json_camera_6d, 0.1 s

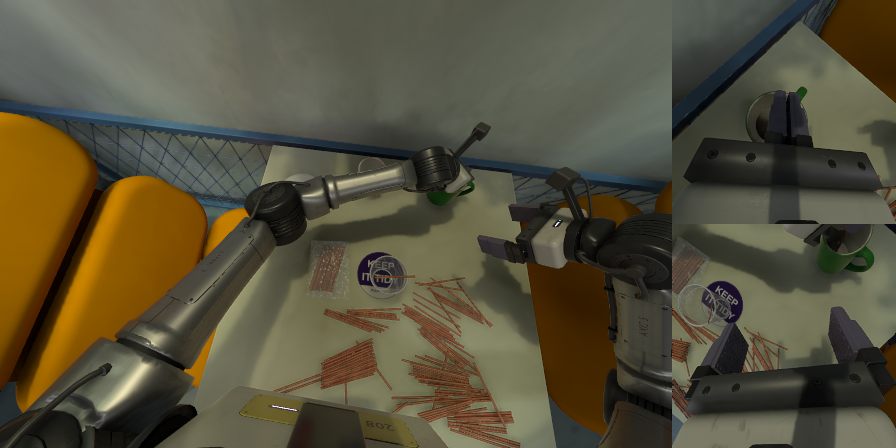R 327 9 440, -40 -14 91, 77 -59 25, 94. L 325 -136 582, 74 -12 66, 43 84 -33, 2. Camera 622, 0 -36 -93
{"right": {"position": [0.327, 0.009, 0.440], "rotation": [-0.503, -0.792, -0.345, 0.766, -0.594, 0.247], "gripper": 0.094}, "left": {"position": [0.325, -0.136, 0.582], "rotation": [0.511, -0.526, -0.680, 0.429, 0.842, -0.328], "gripper": 0.002}}

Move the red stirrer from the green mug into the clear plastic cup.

{"right": {"position": [0.327, 0.009, 0.440], "rotation": [-0.503, -0.792, -0.345, 0.766, -0.594, 0.247], "gripper": 0.094}, "left": {"position": [0.325, -0.141, 0.569], "rotation": [0.512, -0.525, -0.680, 0.428, 0.842, -0.328], "gripper": 0.004}}
